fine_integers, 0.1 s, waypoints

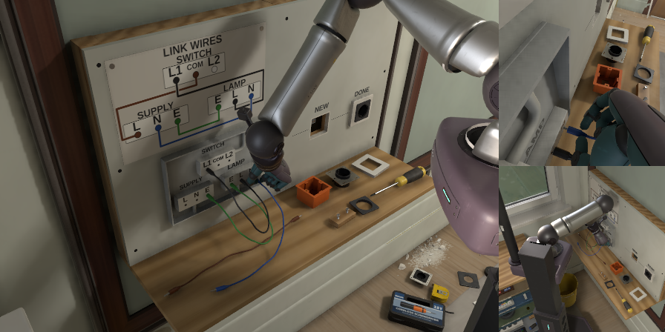R 485 -226 119, 47 -14 -87, -69 -68 -26, 3, tips 16 34 106, 18 60 109, 6 45 63, -10 42 56, -22 41 51. Base. Camera 380 666 802, 11 -81 -57, -99 -14 0
48526,-22587,11863,-27140,12249,-7789,291,1591,3442,10634,1793,5995,10901,645,4471,6330,-1038,4240,5616,-2193,4146,5121,0,0,0

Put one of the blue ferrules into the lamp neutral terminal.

47830,-21809,11536,-27170,12190,-7855,676,1703,3104,10655,1740,6300,10849,645,4399,6974,-941,3966,5880,-2186,4070,5404,-36,39,6
